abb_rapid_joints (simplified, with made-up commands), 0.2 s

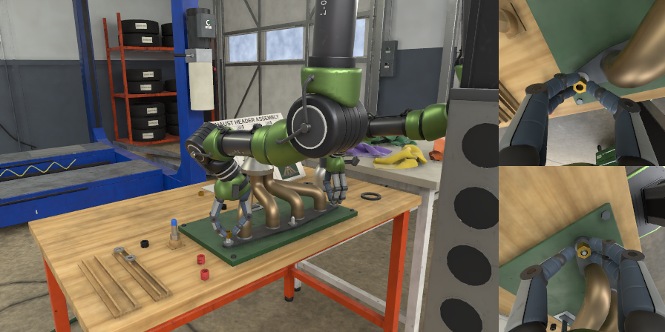R joints -6 -14 95 -20 -52 -143, 407 -212 50, -8 4 -100, -92 39 9, 20, tips 0 -19 145, 12 18 147, -12 19 147. L joints 5 -5 89 31 -100 61, 401 202 60, 5 8 -100, -42 -90 -9, 9, tips 0 13 144, 12 -11 146, -12 -15 146. Torso joints 740. Base. Camera -311 693 453, 76 -60 -25, -62 -78 -1
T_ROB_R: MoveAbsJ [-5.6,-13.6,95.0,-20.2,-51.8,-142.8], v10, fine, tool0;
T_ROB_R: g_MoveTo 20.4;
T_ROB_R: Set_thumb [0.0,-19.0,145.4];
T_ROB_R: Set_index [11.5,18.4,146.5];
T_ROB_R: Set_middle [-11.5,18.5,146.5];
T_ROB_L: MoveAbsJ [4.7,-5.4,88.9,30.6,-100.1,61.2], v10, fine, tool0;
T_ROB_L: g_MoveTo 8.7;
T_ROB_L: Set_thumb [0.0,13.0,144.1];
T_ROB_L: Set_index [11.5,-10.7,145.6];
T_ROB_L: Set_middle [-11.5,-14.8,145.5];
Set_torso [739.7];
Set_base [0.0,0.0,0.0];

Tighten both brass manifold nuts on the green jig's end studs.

T_ROB_R: g_MoveTo 11.5;
T_ROB_R: Set_thumb [0.0,-14.0,145.4];
T_ROB_R: Set_index [11.5,13.4,146.5];
T_ROB_R: Set_middle [-11.5,13.5,146.5];
T_ROB_L: MoveAbsJ [4.7,-5.0,86.8,30.4,-98.5,60.3], v50, fine, tool0;
T_ROB_L: g_MoveTo 0.0;
T_ROB_L: Set_thumb [0.0,1.0,139.1];
T_ROB_L: Set_index [11.5,-1.2,141.8];
T_ROB_L: Set_middle [-11.5,-3.5,141.0];
Set_base [-0.1,0.0,0.0];
